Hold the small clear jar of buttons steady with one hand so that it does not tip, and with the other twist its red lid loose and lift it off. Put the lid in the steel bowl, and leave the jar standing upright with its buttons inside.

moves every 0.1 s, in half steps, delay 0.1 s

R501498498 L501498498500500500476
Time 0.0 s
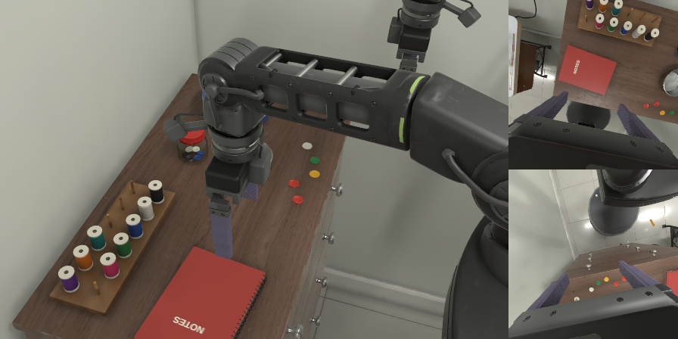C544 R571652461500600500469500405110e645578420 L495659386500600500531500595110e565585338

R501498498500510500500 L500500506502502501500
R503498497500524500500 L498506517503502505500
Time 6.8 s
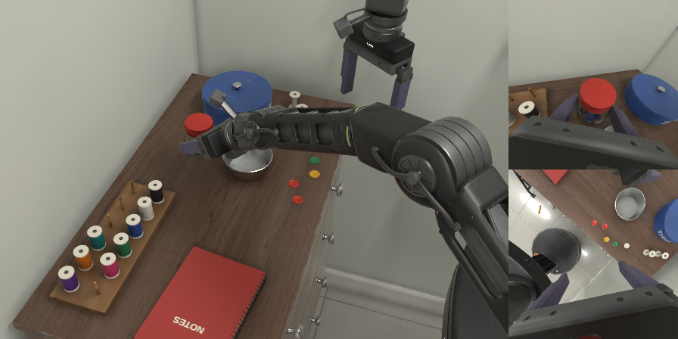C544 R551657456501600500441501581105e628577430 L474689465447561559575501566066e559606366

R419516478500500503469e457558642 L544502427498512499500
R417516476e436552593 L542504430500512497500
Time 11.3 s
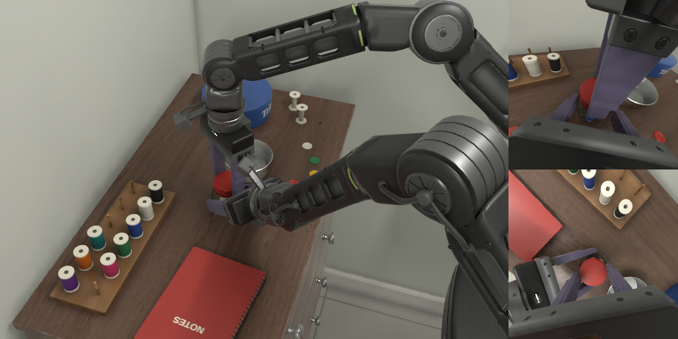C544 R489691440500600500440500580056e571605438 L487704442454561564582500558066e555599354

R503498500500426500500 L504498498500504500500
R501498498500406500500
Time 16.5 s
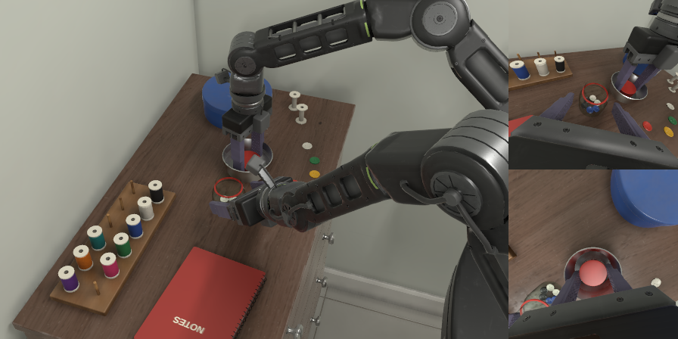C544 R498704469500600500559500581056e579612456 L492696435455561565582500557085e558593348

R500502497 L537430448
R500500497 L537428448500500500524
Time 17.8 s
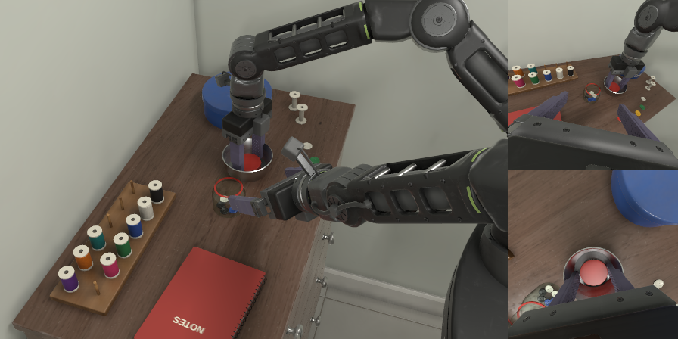C544 R498704469500600500559500581061e579612456 L504672418455561564582500558109e576578320

R503448497
R505436497
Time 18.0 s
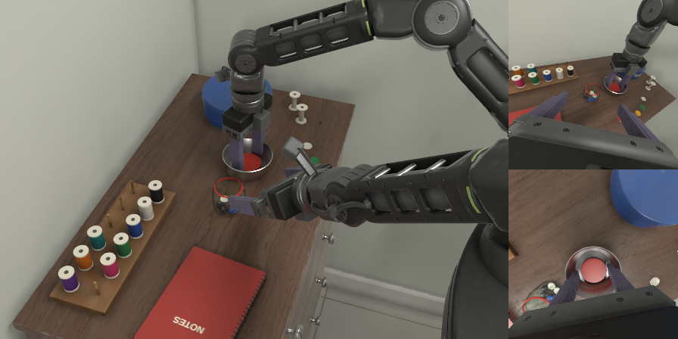C544 R498701469500600500559500581061e579611456 L504672418455562564582500558109e576578320

R512432495498500499540
R525434490500500500540
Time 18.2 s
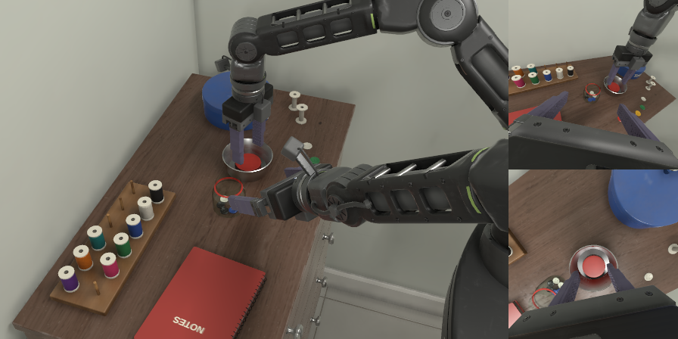C544 R499692468500600500559500581061e582607455 L504672418455561564582500558109e575578320

R538438483500500500540
R549444477500500500540
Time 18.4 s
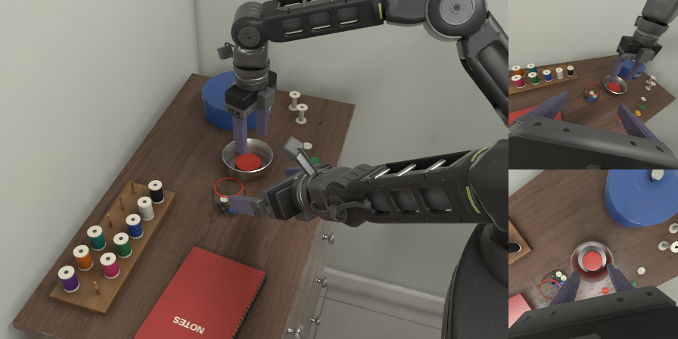C544 R502685467499600500559500581061e586602454 L504672418455562564582500558109e575578320

R549454477500500500540
R540468481498500499536
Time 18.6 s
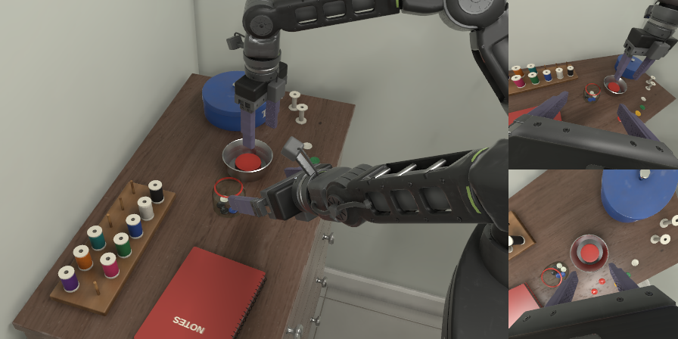C544 R508680465499600501559500581079e592597453 L504672418455561564582500558109e575578320

R526480488
R512490495
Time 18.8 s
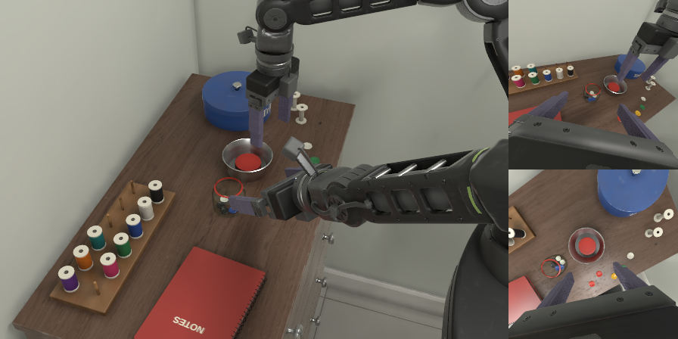C544 R511677463499600500559500581097e595595452 L505672418455561564582500558109e575578320

hold
hold
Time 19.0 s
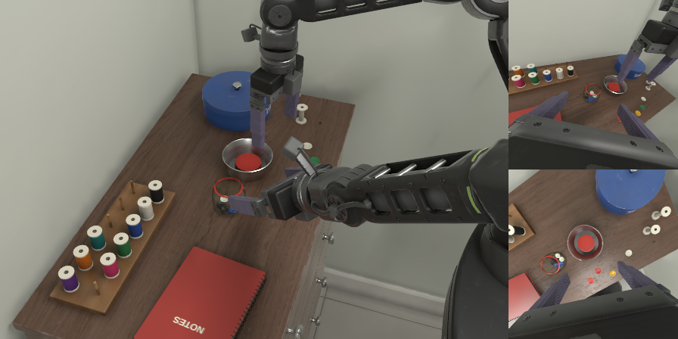C544 R512676463499600500559500581110e595595452 L504672418455561564582500558109e575578320

hold
R503498497
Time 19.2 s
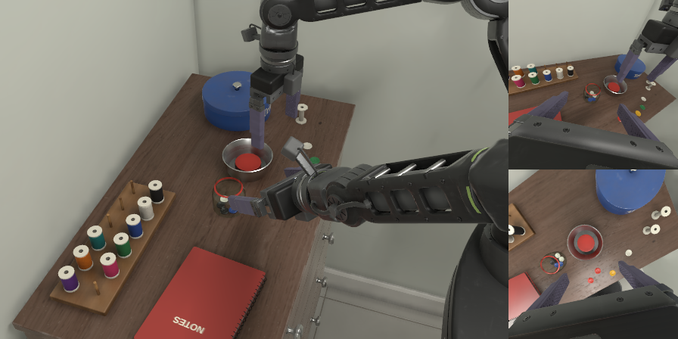C544 R512676463500600500559500581110e595595452 L504672418455562564582500558109e575578320

hold
hold
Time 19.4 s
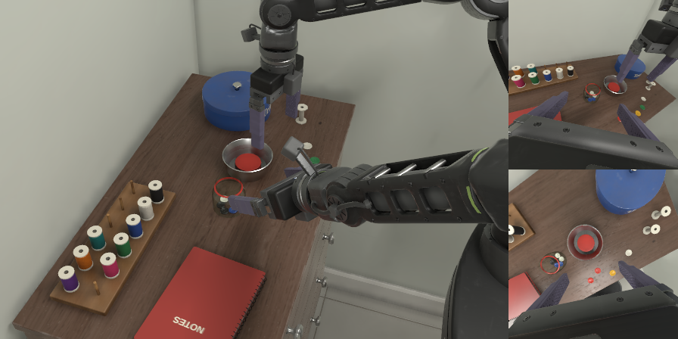C544 R512676463500600500559500581110e595595452 L504672418455561564582500558109e575578320

hold
hold
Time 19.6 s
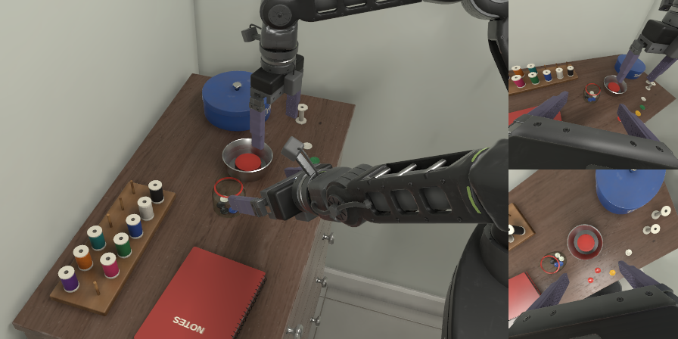C544 R512676463500600500559500581110e595595452 L504672418455561564582500558109e575578320

hold
hold
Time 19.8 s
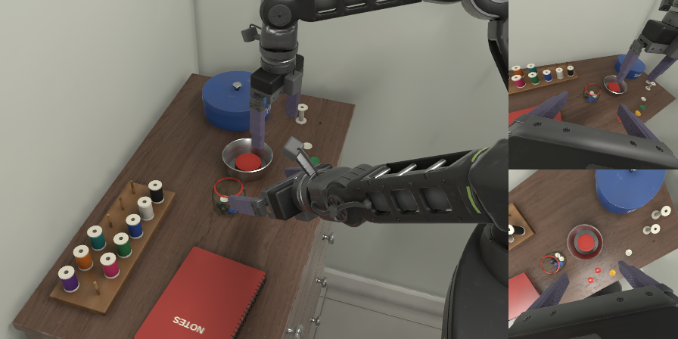C544 R512676463500600500559500581110e595595452 L504672418455561564582500558109e575578320

done
